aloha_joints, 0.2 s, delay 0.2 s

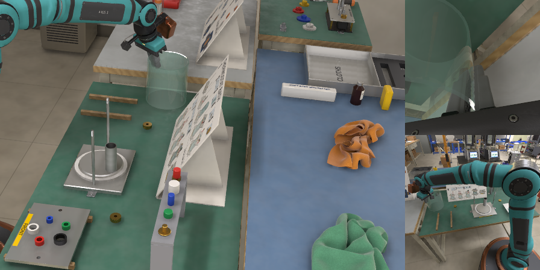R joints -35 13 94 -1 53 4, 711 457 884, 29 19 -94, -53 85 1, 7. Camera 334 -1427 1841, 24 80 -54, 97 -24 7
[-0.615, 0.221, 1.636, -0.009, 0.927, 0.063, 0.06]

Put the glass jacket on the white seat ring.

[-0.594, 0.107, 1.618, -0.050, 1.058, 0.130, 0.00]
